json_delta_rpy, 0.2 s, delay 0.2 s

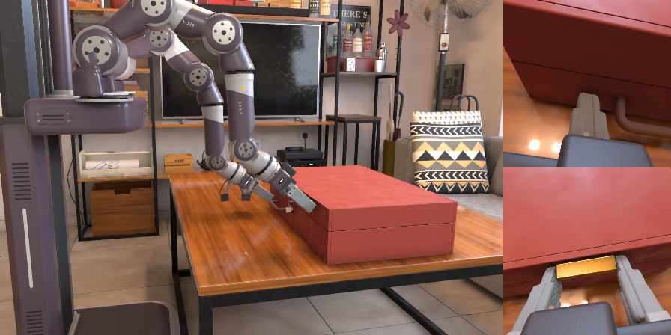R 551 -213 130, 74 1 -67, 0 -100 -1, 60. L 546 135 58, 80 0 -59, 0 -100 0, 0. Base. Camera 177 -1239 423, 22 96 -18, 98 -22 0

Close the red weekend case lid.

{"right": {"position": {"x": 3.2, "y": 0.3, "z": 0.2}, "grip": 0.53}, "left": {"position": {"x": 3.7, "y": 0.6, "z": 0.3}}, "base": {"forward": -0.4, "left": 0.0, "turn_left": 0.0}}
